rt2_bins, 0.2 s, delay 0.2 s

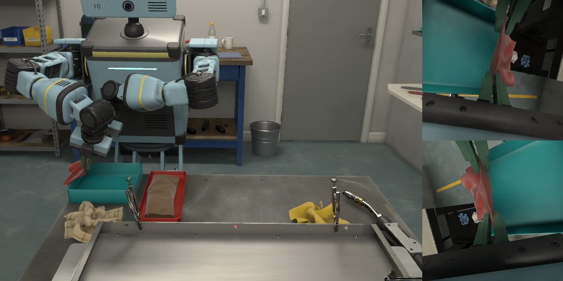R 458 -93 110, -33 -33 -88, -3 94 -34, 7. L 364 -95 110, 39 -30 -87, 2 -94 34, 4. Base. Camera 1644 324 659, -93 -3 -36, -3 100 1

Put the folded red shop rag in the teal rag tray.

0 128 142 119 122 127 127 243 128 142 119 121 128 128 255 128 128 128
